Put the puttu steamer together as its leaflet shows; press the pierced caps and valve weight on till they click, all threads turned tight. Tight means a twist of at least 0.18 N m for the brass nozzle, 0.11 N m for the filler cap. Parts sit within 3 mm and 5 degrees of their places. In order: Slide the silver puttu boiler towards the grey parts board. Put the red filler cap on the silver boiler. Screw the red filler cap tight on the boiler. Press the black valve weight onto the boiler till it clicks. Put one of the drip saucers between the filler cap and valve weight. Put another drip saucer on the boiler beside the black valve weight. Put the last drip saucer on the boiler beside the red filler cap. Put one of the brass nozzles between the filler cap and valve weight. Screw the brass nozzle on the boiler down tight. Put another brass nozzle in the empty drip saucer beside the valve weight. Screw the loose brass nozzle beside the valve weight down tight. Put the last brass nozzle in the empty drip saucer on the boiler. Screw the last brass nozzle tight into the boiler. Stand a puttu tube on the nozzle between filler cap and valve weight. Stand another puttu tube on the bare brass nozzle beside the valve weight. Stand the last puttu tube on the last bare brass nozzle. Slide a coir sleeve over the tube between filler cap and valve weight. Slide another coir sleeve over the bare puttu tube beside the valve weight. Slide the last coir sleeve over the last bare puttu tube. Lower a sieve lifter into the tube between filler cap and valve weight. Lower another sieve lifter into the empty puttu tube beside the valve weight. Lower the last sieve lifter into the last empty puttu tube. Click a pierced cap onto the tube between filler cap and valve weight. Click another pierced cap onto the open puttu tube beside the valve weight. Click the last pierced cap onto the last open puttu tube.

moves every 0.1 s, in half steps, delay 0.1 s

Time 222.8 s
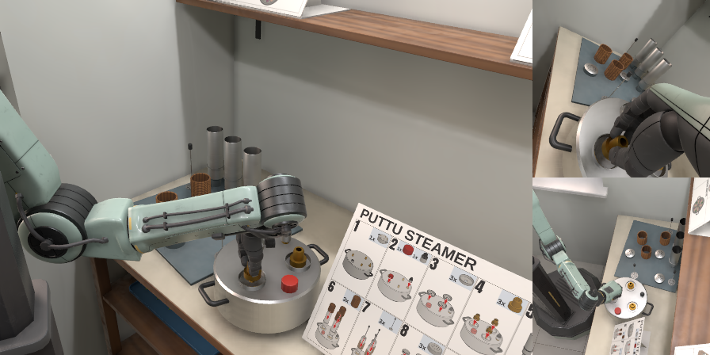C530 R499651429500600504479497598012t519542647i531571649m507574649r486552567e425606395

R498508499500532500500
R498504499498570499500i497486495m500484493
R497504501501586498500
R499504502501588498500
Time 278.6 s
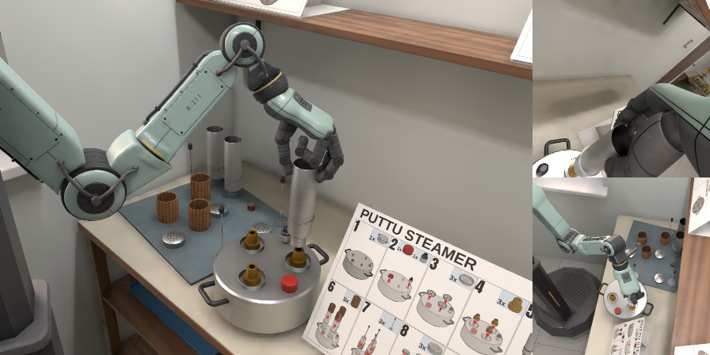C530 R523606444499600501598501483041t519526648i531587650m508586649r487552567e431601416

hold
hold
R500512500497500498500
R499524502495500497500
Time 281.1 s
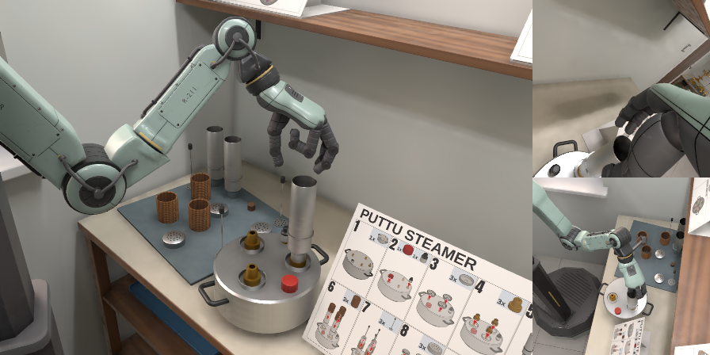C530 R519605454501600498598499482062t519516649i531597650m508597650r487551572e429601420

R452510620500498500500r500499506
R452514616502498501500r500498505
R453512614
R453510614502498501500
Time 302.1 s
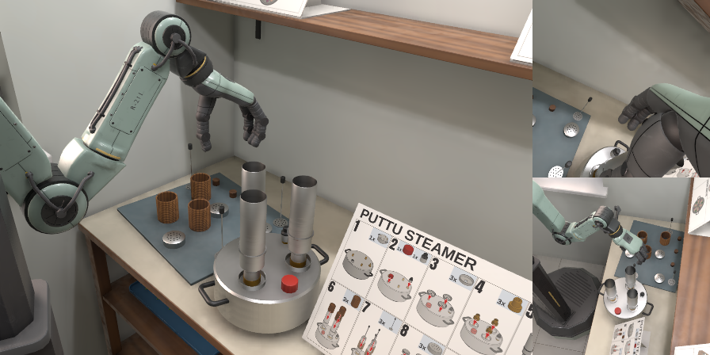C530 R482603474501600500586500551078t519510649i528607650m505607650r484604645e412608418

R456504618503494499500t500498500i500496500m500495500
R457508616503494499500t501508500m500499500
R458516614502494501500t501520499i500491500m500496500
R459526612502494501500t500499500i500499500m500499500
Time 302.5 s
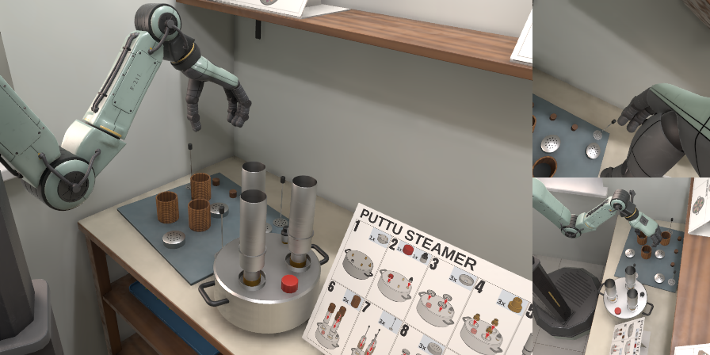C530 R472604500500600500584500554070t519513649i527602650m505602650r484602645e411605430

R462540612503494499500
R462552607503494499500
R466568596501494498500
R470582584503494499500
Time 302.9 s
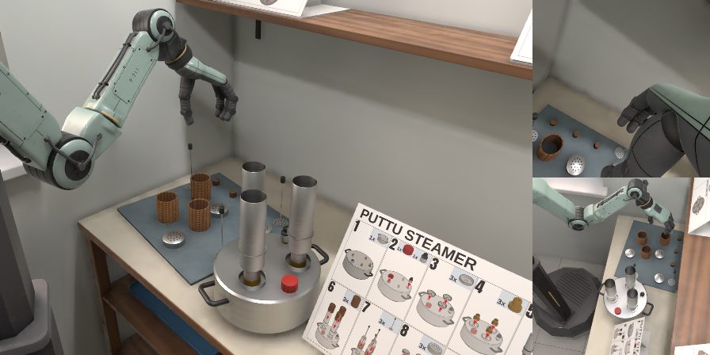C530 R464611522500600499582500557067t519515649i527600650m505601650r484602645e407601440

R475598568
R481608554503496499500
R487618539503494499500
R493620524
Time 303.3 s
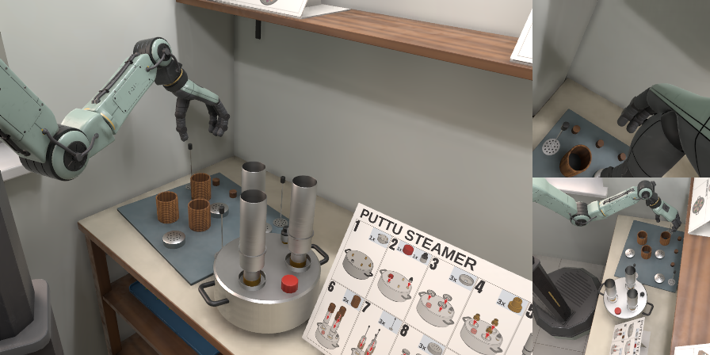C530 R457633542500600499579501561070t519512649i527601650m505601650r484602645e404600444

R497610510503498499500
R499586502503498499500
R501550498
hold
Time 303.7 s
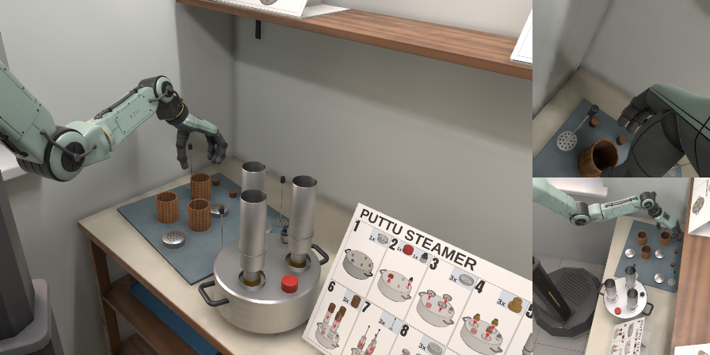C530 R456656546500600499578501563070t519512649i527601650m505601650r484602645e403600444

hold
hold
R505530496
R506558497
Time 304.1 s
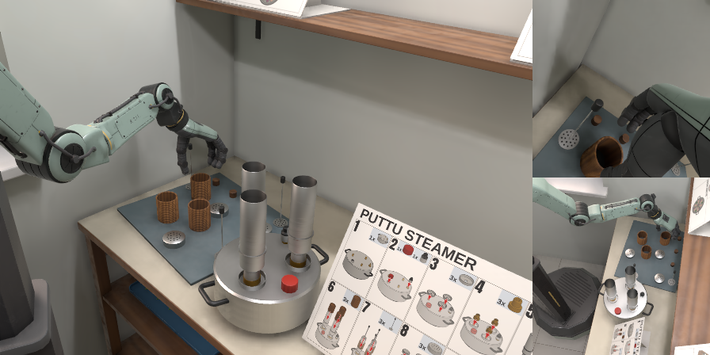C530 R456658545500600500578500563070t519512649i527601650m505601650r484602645e403601443

R504556498
R503536499
R501518498
hold
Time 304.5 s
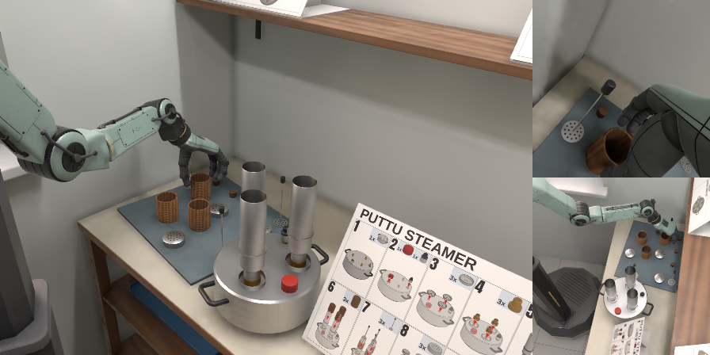C530 R457669545500600500578500563070t519512649i527601650m505601650r484602645e404600443

hold
hold
hold
hold
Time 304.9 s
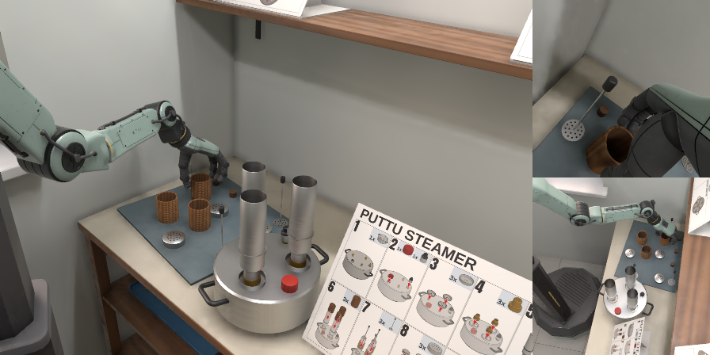C530 R457670545500600500578500563070t519512649i527601650m505601650r484602645e404600443

R500500500500498500500t500503500i500497500m500497500r500497500
Rt500507500i500493500m500493500r500493500
Rt500510500i500490500m500490500r500490500
Rt500501500i500499500m500499500r500494500
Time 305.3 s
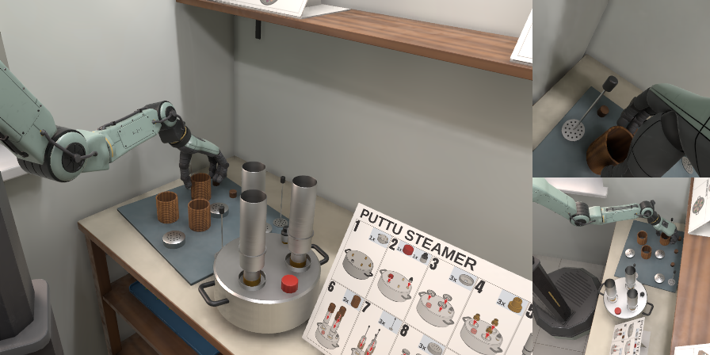C530 R457670545500600500577500563061t519516649i527596650m505596650r484597645e404600443

Rt500507499i500497499m500498499r500494500
Rt501516498i500492499m500497499
Rt502526495i499485498m500492499
R500496500m500493499
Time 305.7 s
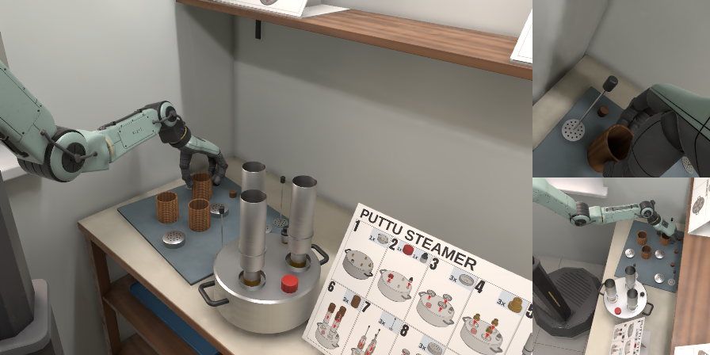C530 R457670545500600500577500563053t519522648i528594650m505593649r484590646e404600443

R500482500500502500500t502524495i499483497m500491498r500498500
R504466498r500497500
R519450488i500482497
R541440473
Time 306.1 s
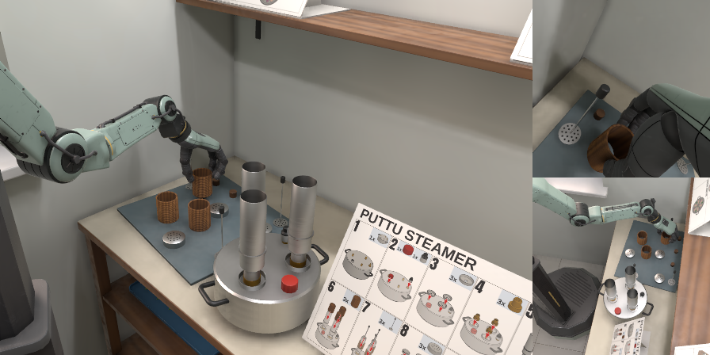C530 R458665544500600500578500563052t520523648i527594650m505592649r484588645e403601443

R566436457
R583436448499502502500
R589436445
R592436444500502500500
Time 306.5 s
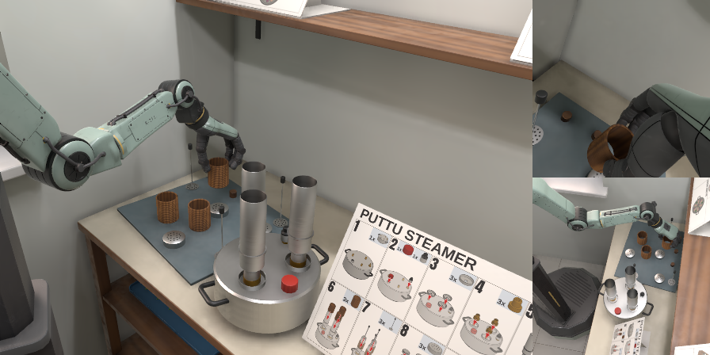C530 R473650535500600500578500562051t520522648i527593650m505592649r484587645e408602438

R590436443
R588436439
R583436435498502499500
R578434432498504499500
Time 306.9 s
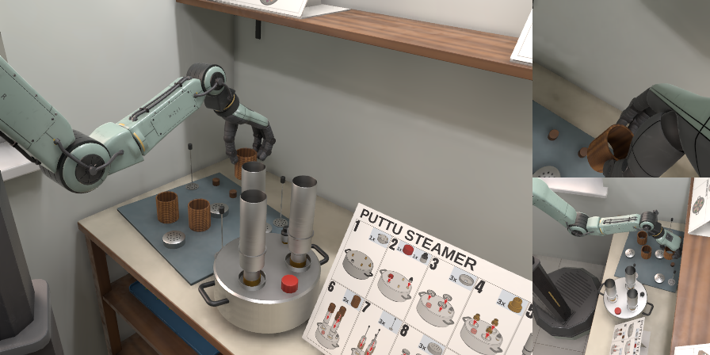C530 R493636521500600501579500562051t520522648i527593650m505592649r484587645e417600435

R572432426
R565434419499502502500
R557432413
R550432409500502500500
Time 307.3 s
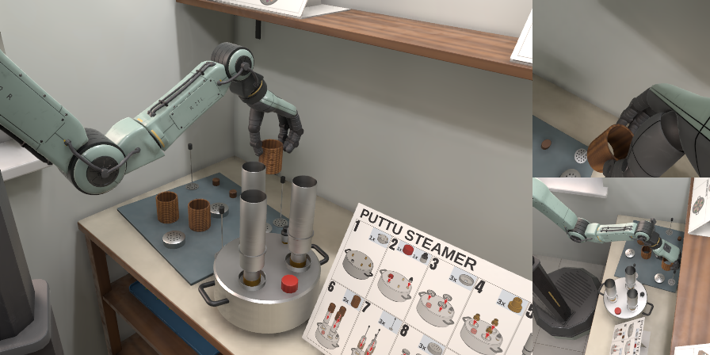C530 R508621504500600501580500560051t520522648i527593650m505592649r484587645e426598432

R540434405498504499500
R532434403
R525436399499502502500t500524495
R520436396499502502500
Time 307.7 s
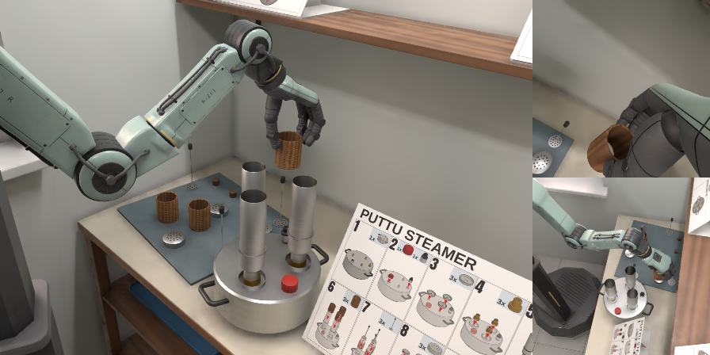C530 R517606483501600501581499559051t520522648i527593650m505592649r484587645e433597425

R518436395
R516436396499502502500
R516438396
R515448401
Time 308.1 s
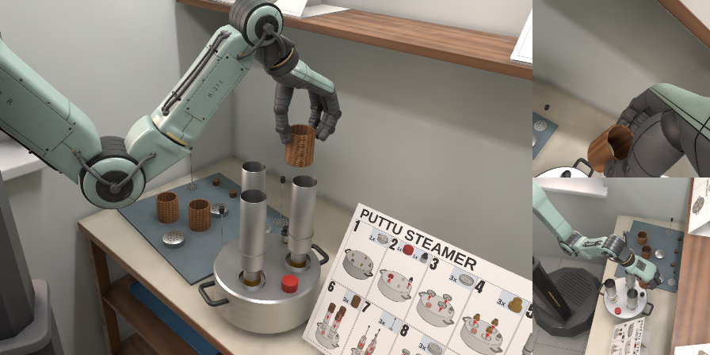C530 R521592460501600501582499558051t518522648i527593650m505592649r484587645e440595417

R512482422
R508518449499502502500
R503524479
R500510496
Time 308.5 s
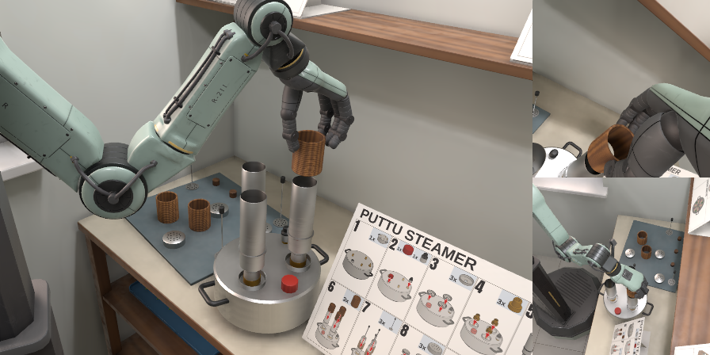C530 R523590444500600501582500557051t518522648i527593650m505592649r484587645e443595409

hold
Rt503524495i499484498
R500500500498500499500
R497506498
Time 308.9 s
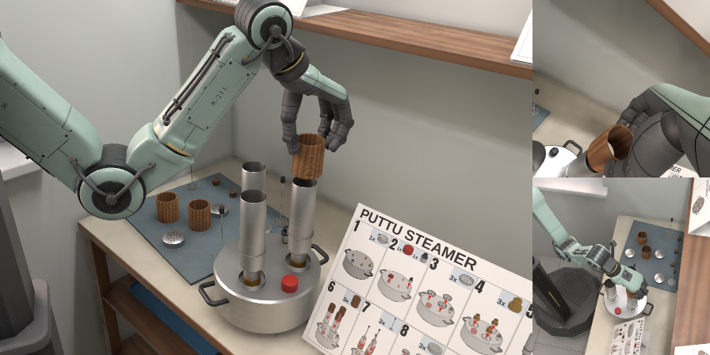C530 R523591444500600500582500557051t518522648i527593650m505592649r484587645e443595409

R494512499498500499500
R496518500
R497522501
R500524500
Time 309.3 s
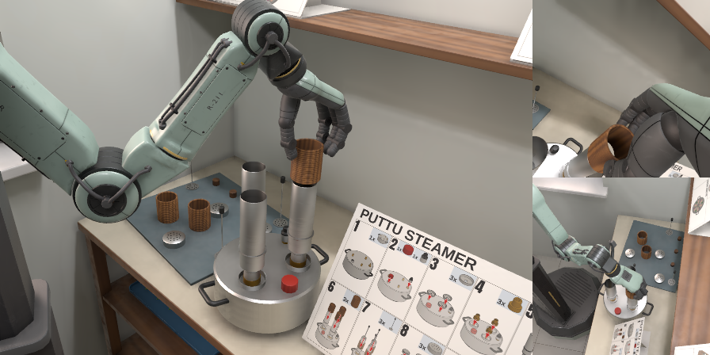C530 R522594444501600499582500557052t519522648i527593650m505592649r484587645e441596408

R500528500
R500536500
R498546499
R498554499501500498500
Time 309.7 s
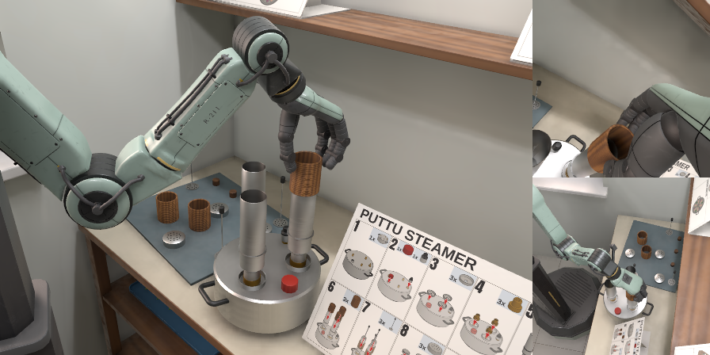C530 R523601444500600499582500557052t519522648i527593650m505592649r484587645e437599408

R498560499
R500562500
R500560500
R498558499
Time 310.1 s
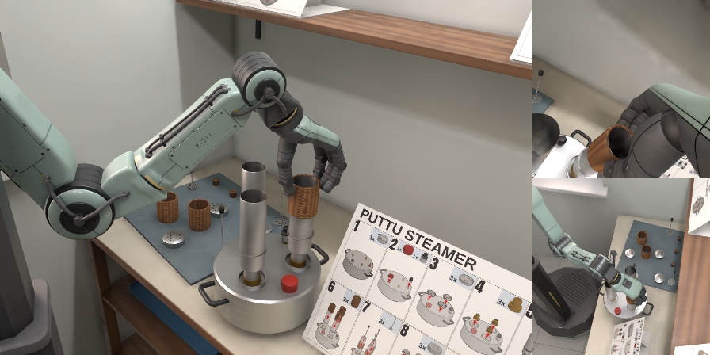C530 R522615444501600500582500557052t519522648i527593650m505592649r484587645e430603406

R500548500
R498538499
R498526499
R500516500
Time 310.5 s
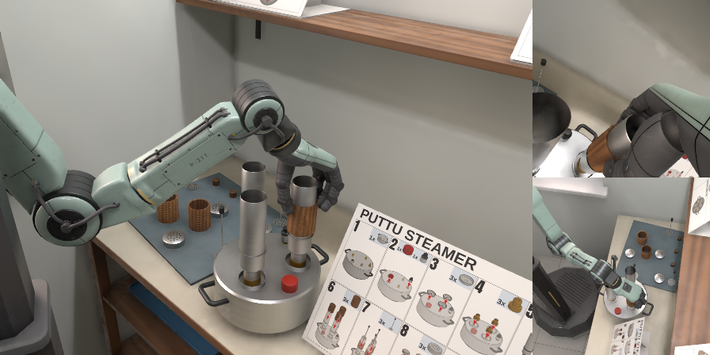C530 R522625444501600500582499557052t519522648i527593650m505592649r484587645e426606405

hold
hold
Rt501518497i500487498m501494499
R500502500500498500500t500506500i500496500m500498500
Rt500499500i500501500m500501500
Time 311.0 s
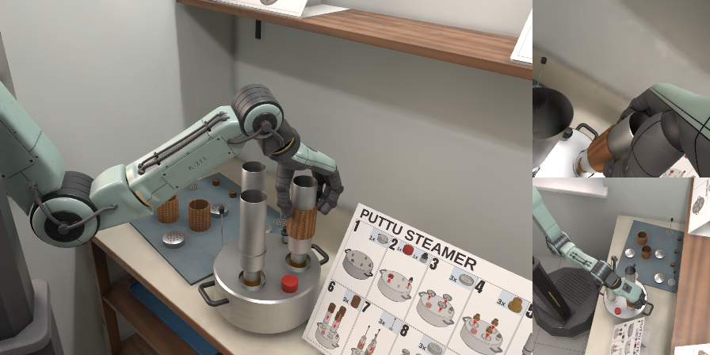C530 R522626444501600500582499557052t519522648i527593650m505592649r484587645e425606404

R500498500500502500500r500501500
R499486502i500501500m500501500r500502500
R499470502t500500499i500501500m500501500
R500448500t500498500i500503500m500503500r500504500
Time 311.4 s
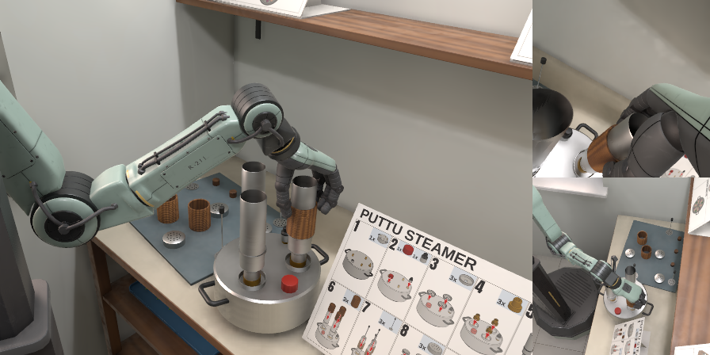C530 R522625444501600500582499557056t519520649i527595650m505594649r484587646e425606404

R497430501t500492500i500507500m500507500r500509500
R492412507t500491500i500507500m500507500r500512500
R477408519500498500500i500503500m500504500
R448438546500496500500t501497500
